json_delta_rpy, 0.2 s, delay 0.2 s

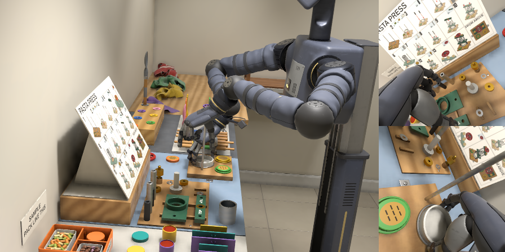R 409 -79 840, 6 -14 -99, 89 45 -1, 74, tips 15 1 124, 23 91 125, 6 90 125, -11 43 56, -22 42 51. L 484 190 996, 0 -4 -100, -99 13 0, 59, tips 15 4 124, 15 -96 125, 6 -44 75, -10 -40 66, -22 -39 60. Base. Camera 717 1595 1521, -14 -94 -31, -99 13 6

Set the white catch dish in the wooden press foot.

{"right": {"position": {"x": 0.3, "y": 0.1, "z": 17.8}, "grip": 0.88, "thumb": {"thumb_x": 0.0, "thumb_y": -3.8, "thumb_z": -0.1}, "index": {"index_x": 0.2, "index_y": 3.2, "index_z": 0.1}, "middle": {"middle_x": 0.0, "middle_y": 3.2, "middle_z": 0.0}}, "left": {"position": {"x": 10.8, "y": 9.9, "z": -14.5}, "rotation": {"roll": -7.6, "pitch": -0.4, "yaw": 12.3}, "grip": 0.28, "thumb": {"thumb_x": 0.0, "thumb_y": -10.7, "thumb_z": 0.1}, "index": {"index_x": -0.2, "index_y": 9.4, "index_z": 0.1}}}
